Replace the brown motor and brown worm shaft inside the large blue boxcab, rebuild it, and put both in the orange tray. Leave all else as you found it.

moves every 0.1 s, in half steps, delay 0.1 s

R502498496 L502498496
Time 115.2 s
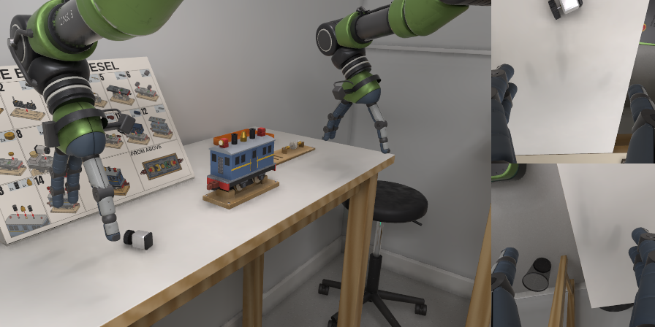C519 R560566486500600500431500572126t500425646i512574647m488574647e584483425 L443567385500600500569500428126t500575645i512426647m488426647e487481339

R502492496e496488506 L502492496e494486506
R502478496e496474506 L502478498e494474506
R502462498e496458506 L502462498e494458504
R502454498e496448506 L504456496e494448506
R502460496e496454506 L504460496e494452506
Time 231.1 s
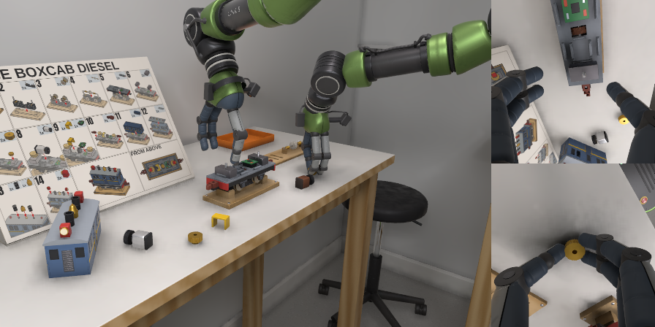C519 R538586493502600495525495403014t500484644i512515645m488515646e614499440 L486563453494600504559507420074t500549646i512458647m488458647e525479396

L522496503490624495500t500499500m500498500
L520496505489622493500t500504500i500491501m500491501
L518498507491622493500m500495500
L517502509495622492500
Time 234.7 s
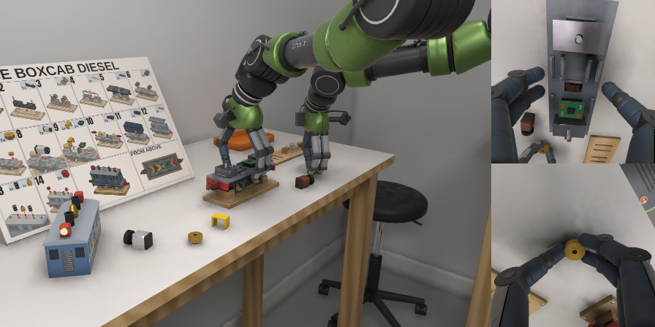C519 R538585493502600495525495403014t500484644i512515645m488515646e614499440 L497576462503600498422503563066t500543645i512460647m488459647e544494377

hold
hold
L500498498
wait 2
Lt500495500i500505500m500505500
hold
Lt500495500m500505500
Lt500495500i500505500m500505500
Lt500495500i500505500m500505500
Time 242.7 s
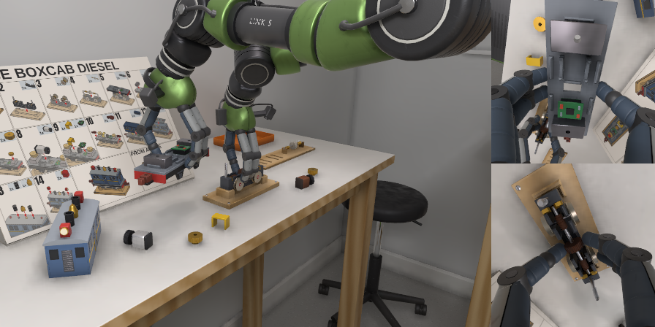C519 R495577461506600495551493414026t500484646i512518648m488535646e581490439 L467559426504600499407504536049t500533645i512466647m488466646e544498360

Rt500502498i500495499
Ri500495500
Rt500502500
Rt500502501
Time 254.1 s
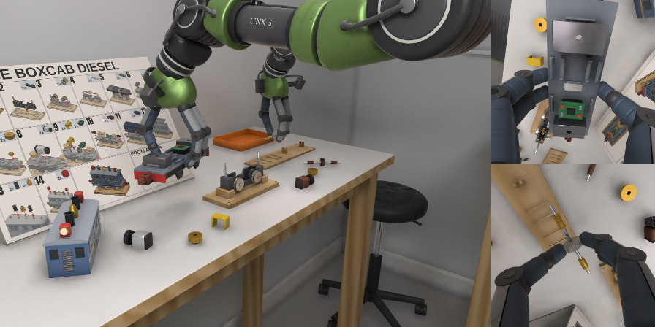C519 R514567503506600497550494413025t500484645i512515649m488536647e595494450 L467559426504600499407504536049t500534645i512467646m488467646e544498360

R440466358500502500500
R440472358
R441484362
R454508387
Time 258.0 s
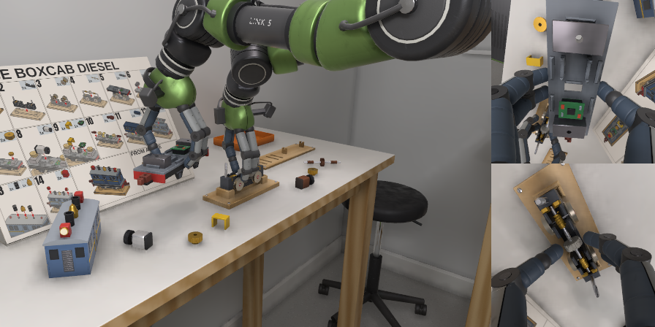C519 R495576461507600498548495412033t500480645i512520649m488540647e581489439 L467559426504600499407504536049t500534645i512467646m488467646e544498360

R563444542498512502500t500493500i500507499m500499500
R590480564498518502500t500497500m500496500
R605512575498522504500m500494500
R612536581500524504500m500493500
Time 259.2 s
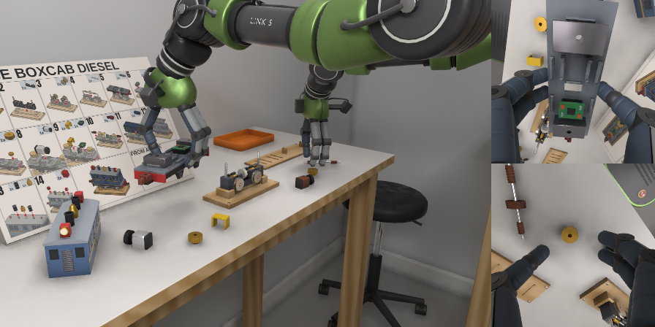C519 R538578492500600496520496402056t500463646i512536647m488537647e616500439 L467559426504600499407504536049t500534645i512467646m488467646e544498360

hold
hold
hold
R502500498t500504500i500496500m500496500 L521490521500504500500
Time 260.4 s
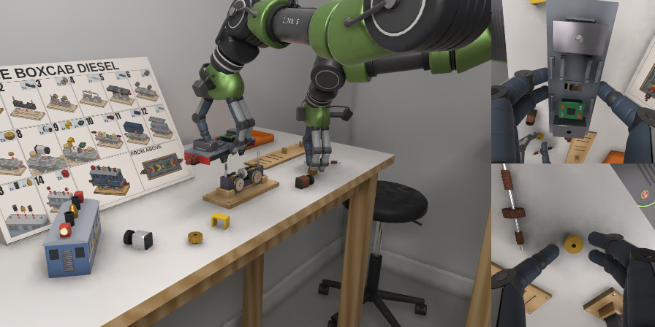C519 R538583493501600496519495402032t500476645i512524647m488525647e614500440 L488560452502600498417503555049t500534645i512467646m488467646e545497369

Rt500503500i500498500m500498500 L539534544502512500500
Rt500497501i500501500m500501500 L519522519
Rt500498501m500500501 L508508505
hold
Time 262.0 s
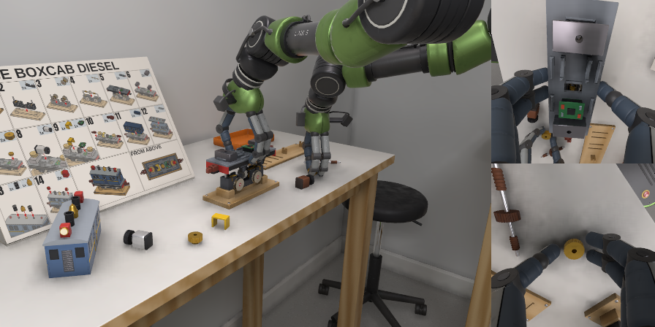C519 R538586493501600495519495402029t500476646i512523647m488523647e614499440 L496568462502600499422502563049t500534645i512467646m488467646e545495374

L502506498
L502504498
L502506498
L502508498
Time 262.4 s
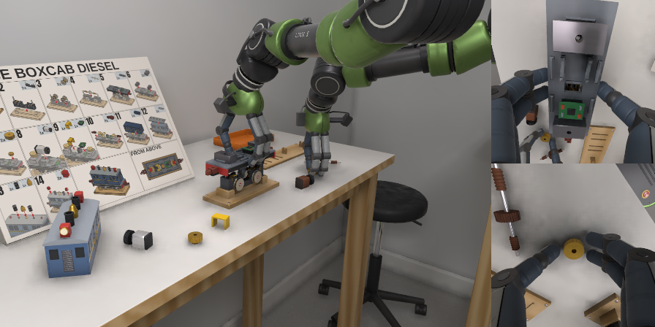C519 R538585492501600495519495402029t500476646i512523647m488523647e614499440 L496569462501600499422502563049t500534645i512467646m488467646e545495374

L502510498
L502510498
hold
hold
L502498498
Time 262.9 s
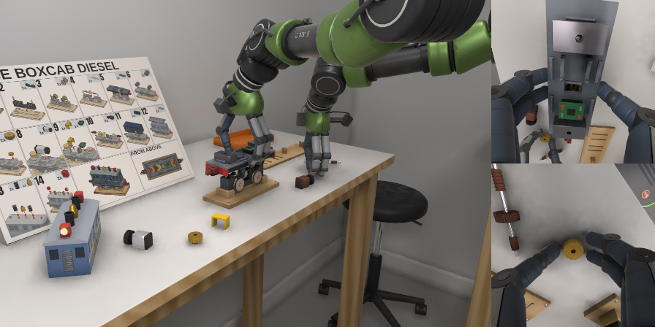C519 R538585492500600495519495402029t500476646i512523647m488523647e613499440 L496569462501600499422501563049t500534645i512467646m488467646e545495375

L504490500
hold
L502494500
L502500498
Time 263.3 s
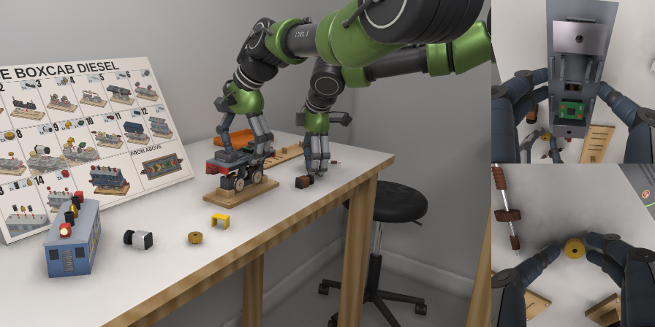C519 R538586493501600495519495402029t500476646i512523647m488523647e613500440 L496569462501600499422502563049t500534645i512467646m488467646e545495374

L502502496
L502504498
L502504498
L500506500
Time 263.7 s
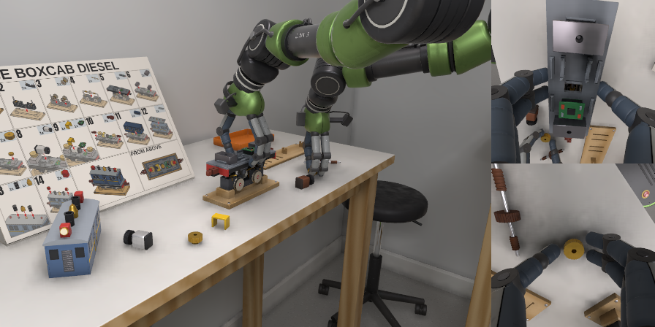C519 R538585492500600495519495402029t500476646i512523647m488523647e614499440 L497570462501600498422502563049t500534645i512467646m488467646e545495375

L500504500
hold
L502498498
hold
hold
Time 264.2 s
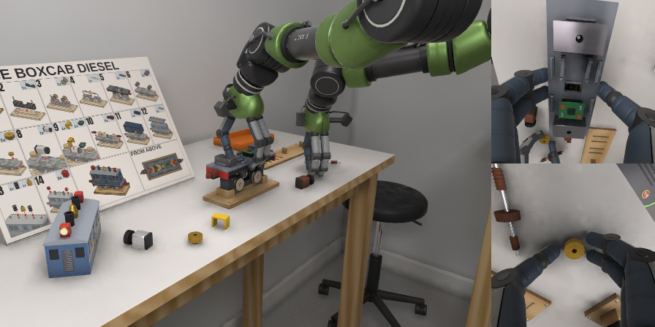C519 R538586493501600495519495402029t500476646i512523647m488523647e614499440 L497571462501600499422502563049t500534645i512467646m488467646e545495375

L500506498
L500514498
L500522498
L502522498
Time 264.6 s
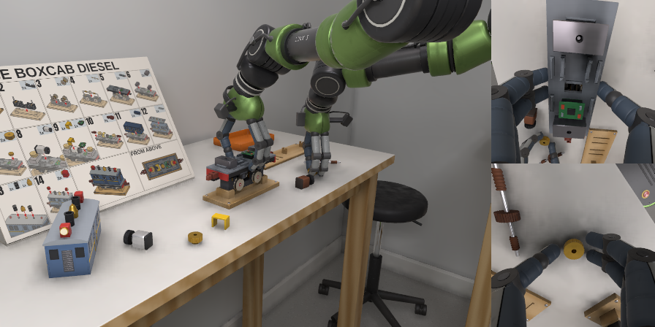C519 R538585492501600495519495402029t500476646i512523647m488523647e614499440 L497572462501600499422502563049t500534645i512467646m488467646e545495375

L502518498
L502512498
L502506498500500500500
hold
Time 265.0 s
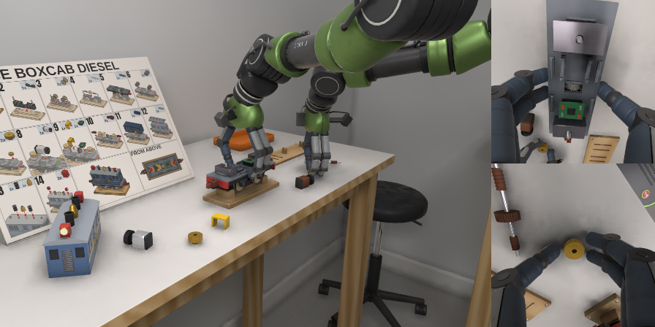C519 R538586493501600495519495402029t500476646i512523647m488523647e614499440 L497576462501600498422502563049t500534645i512467646m488467646e544495376

hold
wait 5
Rt500505500i500494500m500494500
hold
Rt500506500m500494500
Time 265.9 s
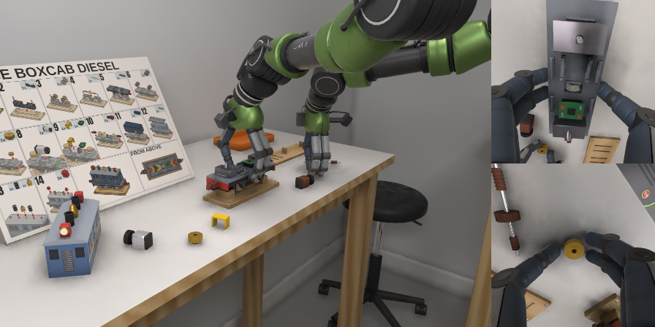C519 R538586493501600495519495402025t500478646i512520647m488521647e614499440 L497576462501600498422502563049t500534645i512467646m488467646e544495376

Rt500504499i500497499m500496499
Rt500512496i500491497m500490497
Rt500510496m500491497
R500496498t500507498i500495499m500493498
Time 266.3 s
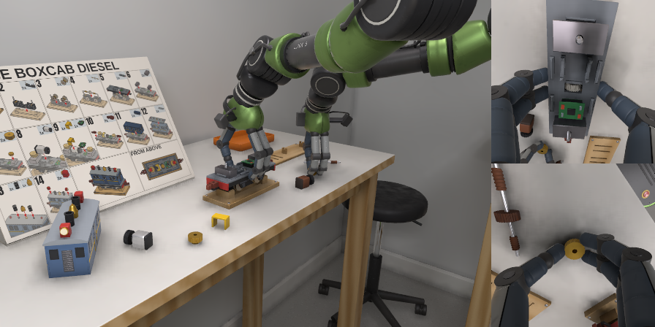C519 R538586493501600495519495402015t500483645i512515646m488516647e614499440 L497576462501600498422502563049t500534645i512467646m488467646e544495376

R500492498t500505498m500494498 Lt500468489i500525493
R500484498
R502478498t500504499i500496499m500495498
R502470498i500497499
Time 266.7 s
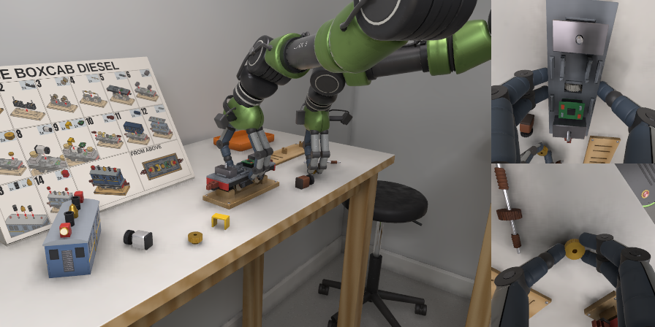C519 R538584493501600495519495402015t500483645i512515646m488516647e614499440 L497576462501600498422502563049t500534645i512467646m488467646e544495376

R502464498t500504499
R502466498m500496499
Rt500504499
Rm500497499
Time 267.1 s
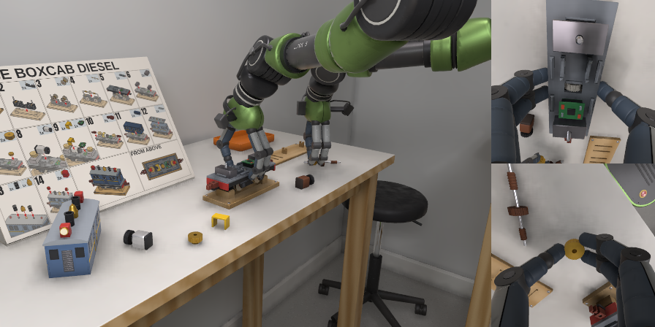C519 R538579492500600495519495402016t500483645i512515646m488516647e616500439 L497576462501600498422502563049t500534645i512467646m488467646e544495376

Ri500498499
Rt500503499
hold
hold
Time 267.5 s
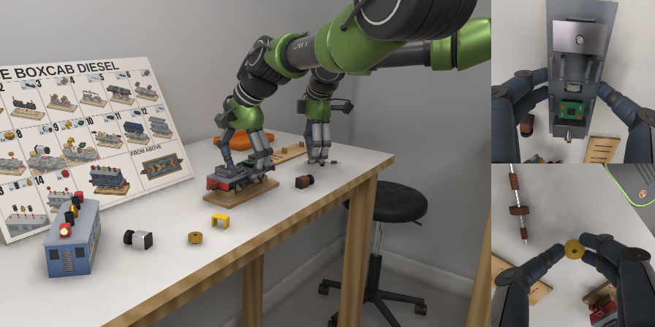C519 R538578492501600495519495402016t500483645i512515646m488516647e616500439 L497576462501600498422502563049t500534645i512467646m488467646e544495376

R500498498
Rt500504499
R500498496
hold
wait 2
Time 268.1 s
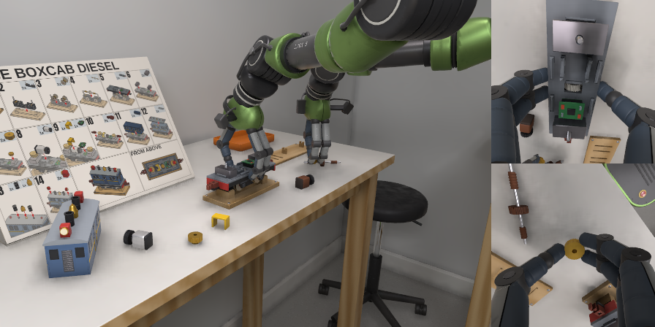C519 R538578492501600495519495402016t500483645i512515646m488516647e616500439 L497576462501600498422502563049t500534645i512467646m488467646e544495376

L502502498t500475493i500520496m500520495
L502504498t500491498i500507499m500507499
Lt500501500i500499500m500499500
L502502498t500502500i500498500m500498500
R500498500 L502500498t500503500i500497500m500497500
L500490498t500504500i500496500m500496500
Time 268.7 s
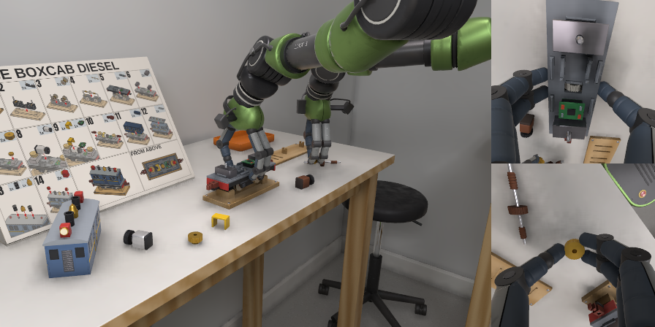C519 R538578492500600495519495402016t500483645i512515646m488516647e616500439 L497577462501600498422502563053t500536645i512465646m488465646e544494377

Rt500503499 L502460498t500513500i500488500m500488500
L502432498500496500500t500520500i500481500m500481500
L500430496500476500500t500525500i500475500m500475500
L497446492500448500500t500526500i500477501m500475501
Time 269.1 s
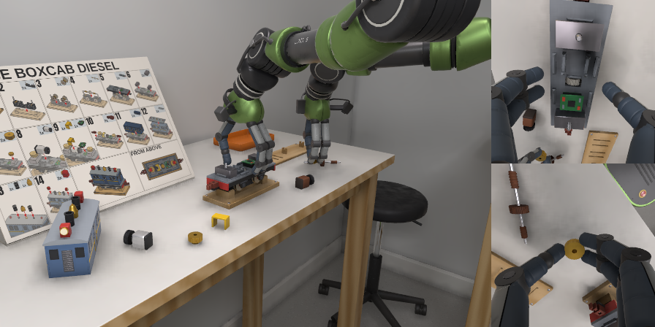C519 R538578492501600495519495402016t500483645i512515646m488516647e616500439 L497571462501600498422502562074t500547645i512455647m488455646e545495375

L495466488500416502500t500520500i500482500m500478500
L491474489500394504500i500486500
L487480487500382504500t500505500
L487484483500378504500
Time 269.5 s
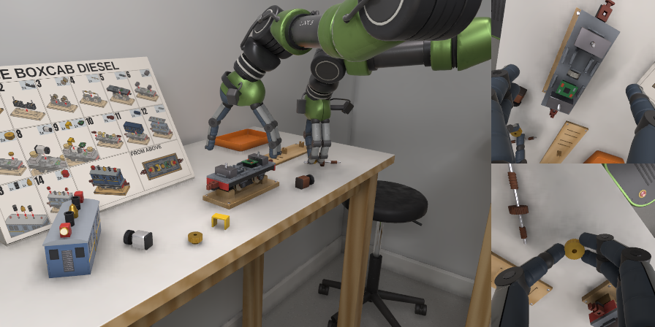C519 R538578492501600495519495402016t500483645i512515646m488516647e616500439 L496564460502600499405502532125t500572645i512432647m488429647e545494378

L487490481498376504500
L487494481498376504500
L485496481498376504500
L485500479496376502500
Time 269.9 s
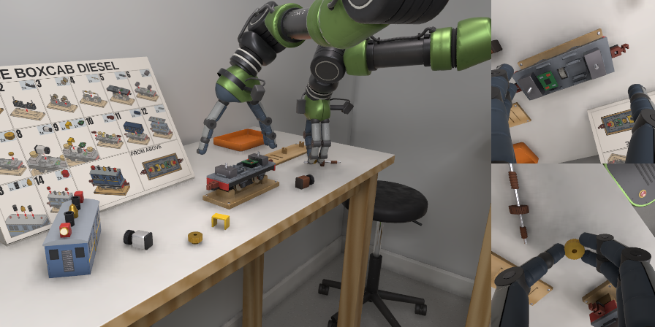C519 R538578492501600495519495402016t500483645i512515646m488516647e616500439 L493562458499600500414499449126t500575645i512425647m488426646e541489388

L487500479496376500500
R498496496500498500500 L487502479496376500500
R481486485500496500500 L487502481496376500500
R458472473500494500500 L487500481496376500500
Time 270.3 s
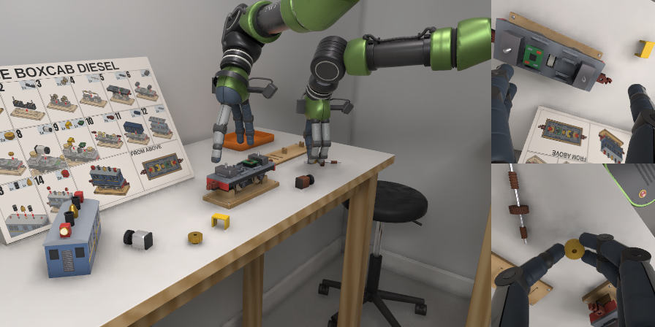C519 R538578492501600495519495402016t500483645i512515646m488516647e616500439 L491562455499600498464498407126t500575645i512425647m488426646e532481398

R431458456500488500500 L485500479496376498500
R414448446500484498500 L484500477498376498500
R404444438500482498500 L484502477498376498500
R402442436500480500500 L486502477498376496500
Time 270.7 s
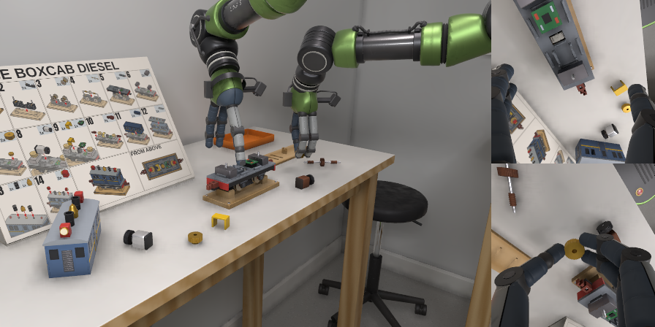C519 R530573488501600496524495403016t500483645i512515646m488516647e610499440 L488563452501600496539495408126t500575645i512425647m488426646e522473403

R402448438498480500500 L486502477500376496500
R408456442498482500500 L486502477500376496500
R425480451498486500500 L488502477500376496500
R445502464 L488502477502376496500
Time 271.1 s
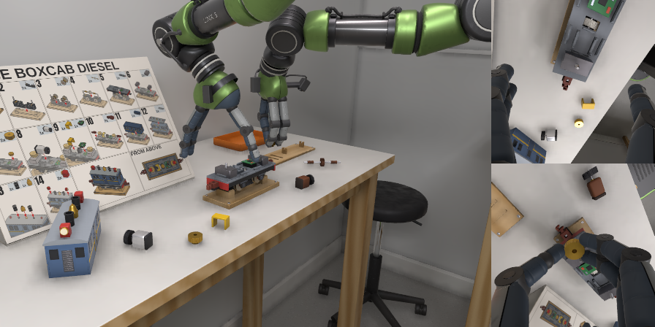C519 R509563476502600495537495407016t500483645i512515646m488516647e598496441 L485564448506600498595494470126t500575645i512425647m488426646e518478393

R471510480500496500500 L488502477502376496500
L488502475502380496500
R500500498 L488502477504390496500
L491502479504408498500
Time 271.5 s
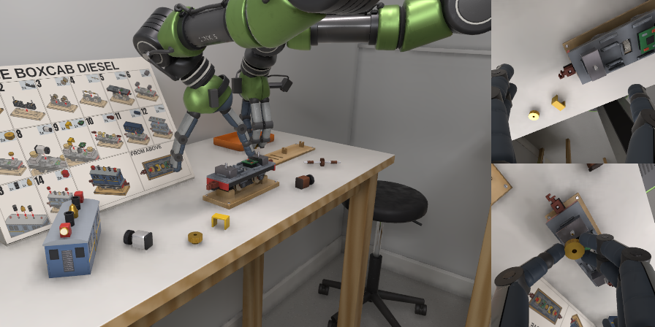C519 R502563471503600495540495408016t500483645i512515646m488516647e592494441 L483564445508600503593492536126t500575645i512425647m488426646e524489378

L495500486502442500500
hold
L500500500500492500500
hold
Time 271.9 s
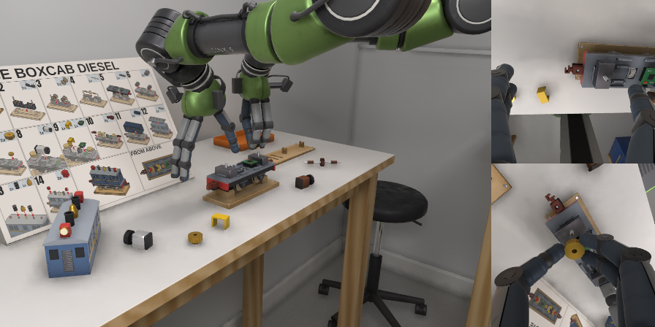C519 R502564471503600495540495409016t500483645i512515646m488516647e592494441 L481565442507599508564490576126t500575645i512425647m488426646e531494369

hold
L504518498
L504536498
L504544500
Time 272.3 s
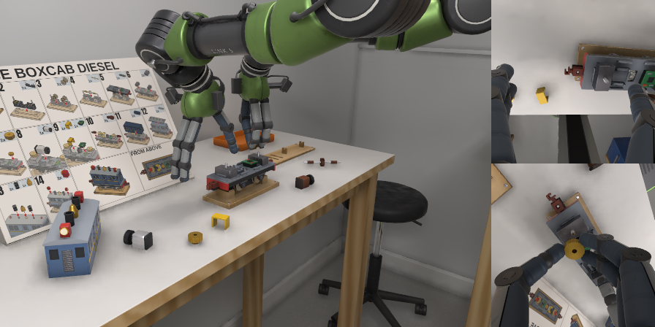C519 R502564471503600495540495409016t500483645i512515646m488516647e592494441 L480565442507599508562490578126t500575645i512425647m488426646e531494369

L504538500
L504528500
L502520500
L502514500
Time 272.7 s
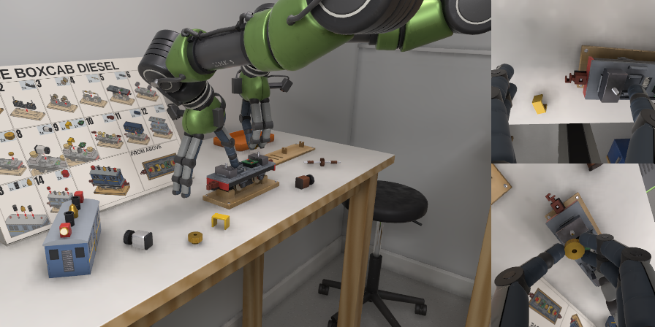C519 R502564471503600495540495409016t500483645i512515646m488516647e592494441 L481572442507599508562490578126t500575645i512426647m488426646e529493371

L502512498
L502510498
L502510496
L502512496500500502500
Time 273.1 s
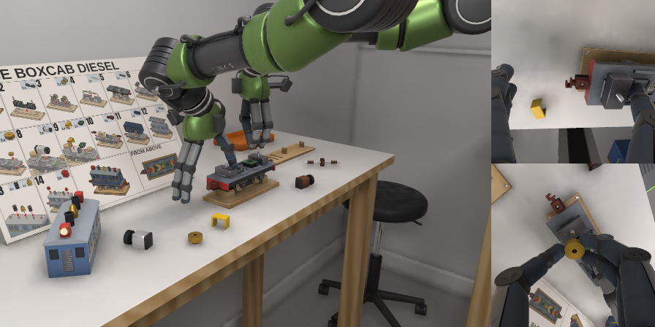C519 R502564471503600495540495409016t500483645i512515646m488516647e592494441 L481575442507599508562489578126t500576645i512426647m488426646e529492371

L502514496
Lt500497501
Lt500496502
L504510498t500495502
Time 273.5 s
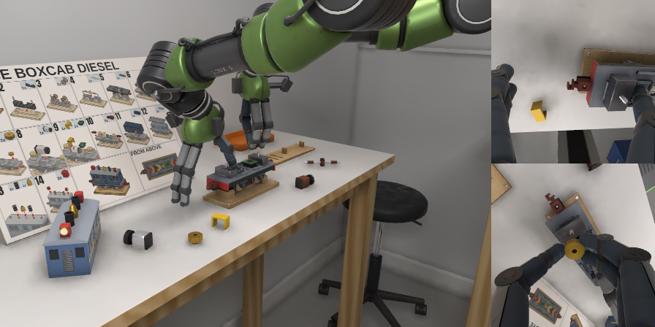C519 R502564471503600496540495409016t500483645i512515646m488516647e591494441 L480576442507599510562488577126t500579644i512426647m488426646e528492371

Lt500494503
Lt500493503
R504500502 Lt500492503
R512504505500500502500
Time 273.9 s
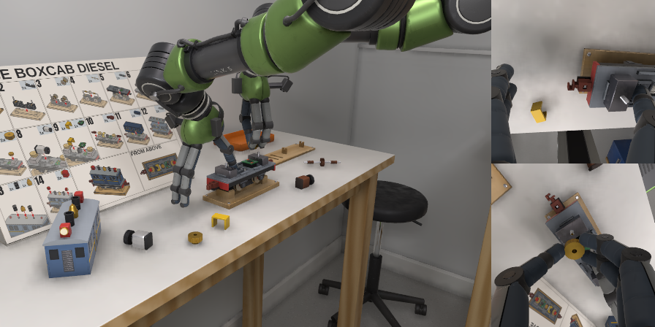C519 R502564471503600495540495409016t500483645i512515646m488516647e591494441 L480576442507599511562487577126t500579644i512425647m488426646e528492371

R519508509 Lt500491504
R517510509500490502500
R510510505500476500500 Lt500490504
R504508502500462500500 Lt500490504
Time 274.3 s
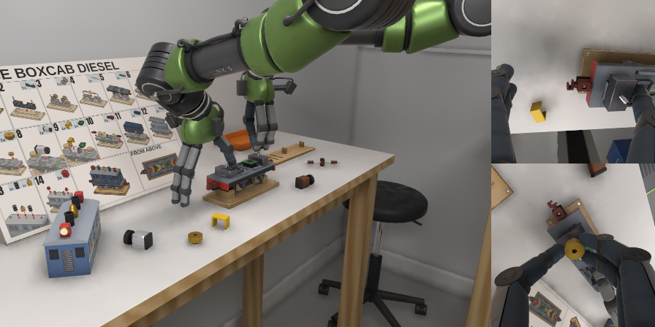C519 R504565472502600496541495409016t500483645i512515646m488516647e594495441 L480576442508599511562487577126t500578644i512425647m488426646e528492371

R500506498500452500500 Lt500490504
R500506498500444500500 Lt500490504
R500506498500440500500
R502508500500442502500 Lt500489505
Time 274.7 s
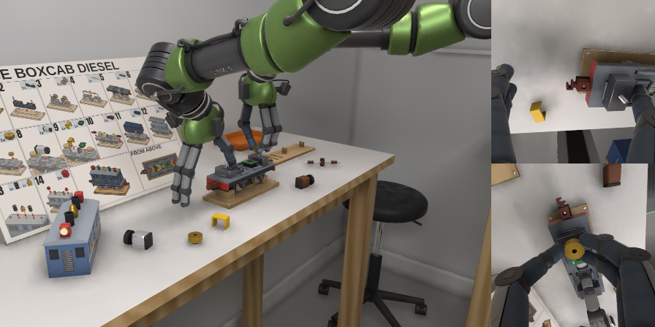C519 R504567472504600496568495427016t500483645i512515646m488516647e597496441 L481576442508599511562487577126t500577645i512425647m488426646e528492371

R500506500500450502500
R500504500500466502500t500504499i500497499 Lt500488505
Rm500498500
Ri500496499
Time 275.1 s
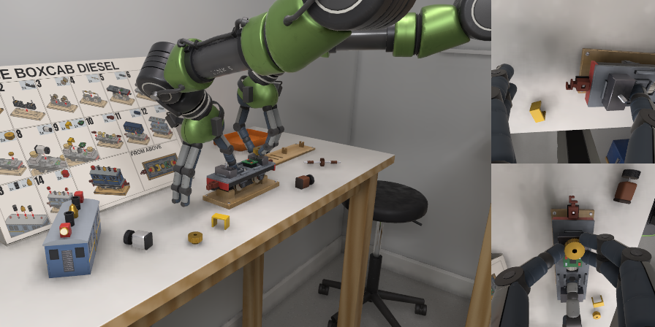C519 R504567472504600498585495447016t500483645i512516646m488516646e599496442 L481576442508599511562486577126t500576645i512425647m488426646e528492371

Rm500497499 Lt500488504
hold
R502500498500506500500
R500500500500530500500
R500500502500562500500 Lt500488504
